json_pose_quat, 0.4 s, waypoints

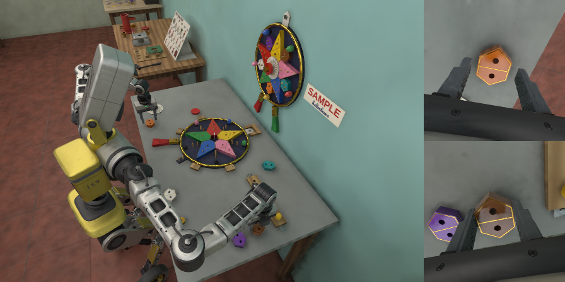R 316 -545 34, 0 0 -100, 93 -37 1, 47. L 351 265 43, 0 0 -100, -95 30 0, 61. Base. Camera -96 -746 900, 48 53 -70, 74 -67 0
{"right": {"position": [0.316, -0.545, 0.034], "rotation": [0.003, 0.828, 0.560, 0.000], "gripper": 0.047}, "left": {"position": [0.351, 0.265, 0.043], "rotation": [0.000, 0.590, -0.808, -0.003], "gripper": 0.061}, "base": [0.000, 0.000, 0.000]}

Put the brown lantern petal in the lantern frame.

{"right": {"position": [0.365, -0.478, 0.074], "rotation": [0.001, 0.920, 0.391, 0.001], "gripper": 0.037}}
